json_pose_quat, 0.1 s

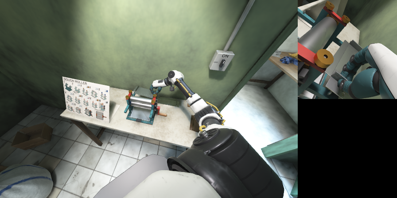R 515 -406 167, 19 18 -97, 71 66 26, 0, tips 18 37 125, 22 51 123, 8 50 120, -10 40 66, -21 39 60. Base. Head -34 47. Camera 58 -51 720, 56 -38 -73, -56 -83 0
{"arm": {"position": [0.515, -0.406, 0.167], "rotation": [0.053, 0.396, 0.909, 0.121], "gripper": 0.000, "thumb": [0.018, 0.037, 0.125], "index": [0.022, 0.051, 0.123], "middle": [0.008, 0.050, 0.120], "ring": [-0.010, 0.040, 0.066], "little": [-0.021, 0.039, 0.060]}, "base": [0.000, 0.000, 0.000], "head": [-0.594, 0.820]}

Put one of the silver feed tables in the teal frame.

{"arm": {"position": [0.512, -0.403, 0.166], "rotation": [0.052, 0.384, 0.913, 0.130], "thumb": [0.019, 0.053, 0.119], "index": [0.020, 0.041, 0.117], "middle": [0.005, 0.042, 0.114], "little": [-0.021, 0.038, 0.060]}, "head": [-0.592, 0.819]}
